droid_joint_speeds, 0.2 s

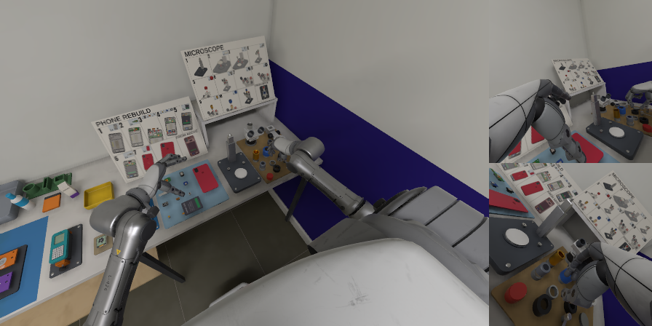R joints -5 38 -5 110 26 -47 1, 562 -454 91, 27 -12 -95, 94 25 23, 23, tips 15 31 134, 25 69 135, 6 71 135, -11 44 71. L joints 11 15 -33 122 25 -47 25, 552 -31 222, 19 -66 -73, -80 33 -50, 104, tips 9 10 133, 25 -112 135, 7 -113 135, -11 -113 131. Torso joints 888. Base. Head -29 50. Camera 121 -39 742, 56 -31 -77, -49 -87 0

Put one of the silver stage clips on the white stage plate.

[0.12, 0.62, 0.02, -0.36, 1.00, -0.12, -0.20, 0.78, 0.000, 0.005, 0.002, 0.005, 0.003, -0.003, 0.005, -0.005, -0.003, 0.000, 0.000, 0.000, 0.00, 0.00, 0.00, 0.00, 0.00, 0.00, 0.00, 0.00, 0.000, 0.000, 0.000, 0.000, 0.000, 0.000, 0.000, 0.000, 0.000, 0.000, 0.000, 0.000, 0.000, 0.000, 0.000, 0.00, 0.00, 0.00]
